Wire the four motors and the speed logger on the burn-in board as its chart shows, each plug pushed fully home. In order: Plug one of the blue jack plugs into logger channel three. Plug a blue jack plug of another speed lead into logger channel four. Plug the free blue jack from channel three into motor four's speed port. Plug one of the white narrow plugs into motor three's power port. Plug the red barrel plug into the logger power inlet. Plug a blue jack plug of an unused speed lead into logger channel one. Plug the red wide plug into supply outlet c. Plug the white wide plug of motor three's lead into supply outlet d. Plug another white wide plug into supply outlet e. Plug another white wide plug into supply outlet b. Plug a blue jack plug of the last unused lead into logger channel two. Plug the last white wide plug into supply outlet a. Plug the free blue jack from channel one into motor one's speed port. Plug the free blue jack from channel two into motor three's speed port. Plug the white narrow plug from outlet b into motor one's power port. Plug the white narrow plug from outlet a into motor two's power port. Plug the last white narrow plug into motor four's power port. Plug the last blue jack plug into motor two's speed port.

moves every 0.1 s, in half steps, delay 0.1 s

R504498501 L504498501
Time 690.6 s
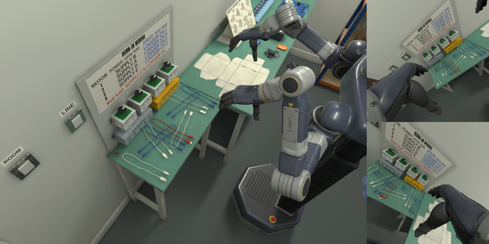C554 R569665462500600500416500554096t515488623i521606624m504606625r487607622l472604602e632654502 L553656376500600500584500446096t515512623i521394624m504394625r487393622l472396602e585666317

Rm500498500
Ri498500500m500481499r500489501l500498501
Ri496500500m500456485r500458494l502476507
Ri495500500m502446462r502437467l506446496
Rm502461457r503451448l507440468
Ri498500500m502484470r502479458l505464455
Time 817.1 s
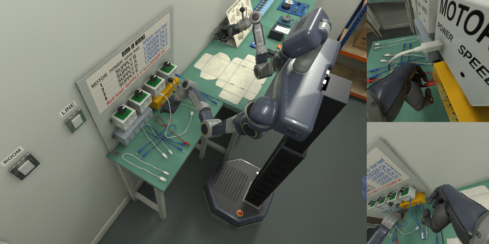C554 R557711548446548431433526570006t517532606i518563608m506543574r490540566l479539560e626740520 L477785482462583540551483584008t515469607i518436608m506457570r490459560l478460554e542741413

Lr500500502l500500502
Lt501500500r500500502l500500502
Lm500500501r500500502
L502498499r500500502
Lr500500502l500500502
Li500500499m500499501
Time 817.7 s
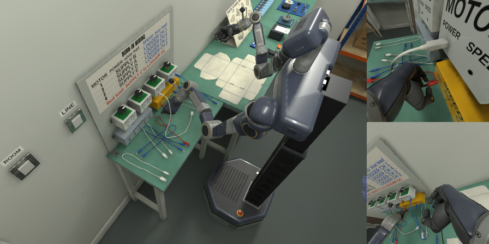C554 R557711548446548431433526570006t517532606i518563608m506543574r490540566l479539560e626740520 L478785481462583540551483584007t517469606i518437608m507457573r490459565l478461559e543742413

Lt501496500i501505500r500501502l501500501
Lt501495500
Lt500496500i500505500
Lt500498500i501506500
Lt500499498i501505497r500500499
Lt502488492i503513491m500500497r500500497l500500498
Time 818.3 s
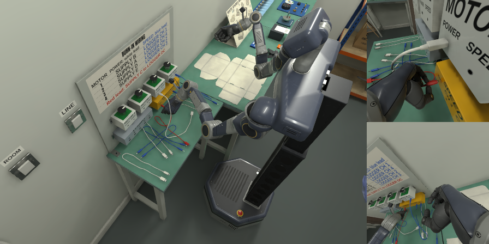C554 R557711548446548431433526570006t517532606i518563608m506543574r490540566l479539560e626740520 L478785481462583540551483584001t517465607i519443609m507456574r490460566l479461559e543742413

Lt503479486i505520485
Lt503477486i505521485m500500497r500500497l501500497
Lm500500497r500500497
L496496500m500500497r500500497l501500498
L493492504501502502500t504481488i504517489m500500497r500500497l500500498
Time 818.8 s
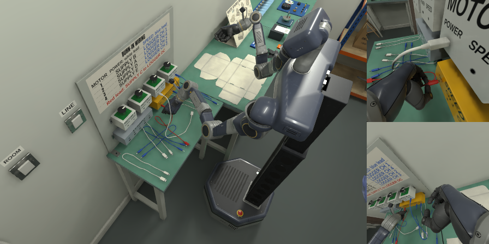C554 R557711548446548431433525570006t517532606i518563608m506543574r490540566l479539560e626740520 L479786481462583540550483585000t517460604i520449605m507456570r490460562l479461556e543742412

L490492506t504481487i504518487m500500497r500500497l500500498
L488492507l500500498
L486492508t504479486i504519486m500500497r500499498l500499498
L488494507t505478484i505520484m500499498r500499498l500499498
L490494506
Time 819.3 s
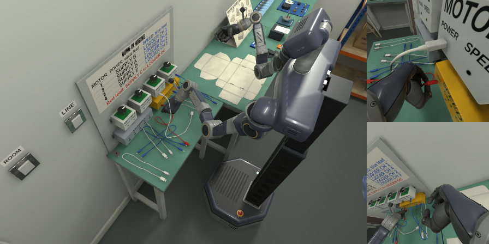C554 R557711548446548431433525570006t517532606i518563608m506543574r490540566l479539560e626740520 L477785482462583540551483584000t517459606i520450607m507455563r490460558l479460553e542741413

L490494503r500499499l500499499
Lt505477483
L492496502m500501501r499499499l500499499
Li505521482r499499499
Lr500498499
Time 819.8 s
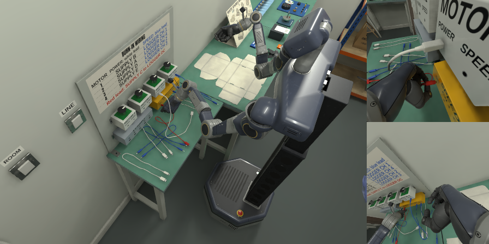C554 R557711548446548431433525570006t517532606i518563608m506543574r490540566l479539560e626740520 L477785482461583540551483584000t516458606i519450607m507454561r490459556l478458551e542741414

hold
Lr500499500
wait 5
L497498502
L497500502
L497502502
L498504501
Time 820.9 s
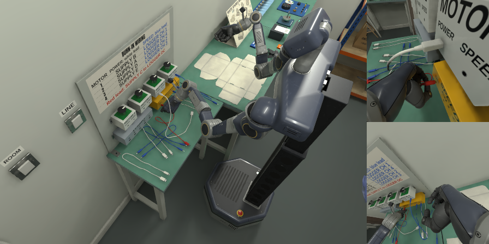C554 R557711548446548431433525570006t517532606i518563608m506543574r490540566l479539560e626740520 L477786482461583540551483584000t516458606i520450607m507455561r490457556l478458551e542741414

L497506502
L496506500
hold
Lm500500502
hold
